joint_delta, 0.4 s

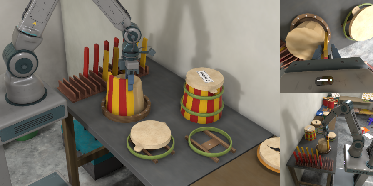R joints 13 25 -17 120 2 40 -6, 415 -211 163, -10 -6 -99, -41 -91 10, 32. Torso joints 524. Camera -479 -1368 1071, 53 65 -54, 78 -63 1

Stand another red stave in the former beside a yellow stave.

R484459493482487558516500
